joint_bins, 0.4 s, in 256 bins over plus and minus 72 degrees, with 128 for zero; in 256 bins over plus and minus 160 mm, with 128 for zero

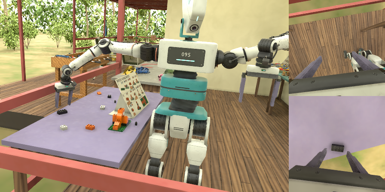R joints 76 106 -122 60 -74 49 -109, 68 -815 69, -12 -20 -97, 88 -48 -1, 84. L joints -3 114 12 124 114 -84 36, 329 362 326, 0 0 -100, 0 -100 0, 128. Torso joints 398. Base. Camera 1535 95 618, -94 -21 -26, -24 97 7

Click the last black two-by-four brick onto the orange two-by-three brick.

132 124 119 122 134 126 124 167 128 128 129 128 129 128 128 255 126 128 128 128
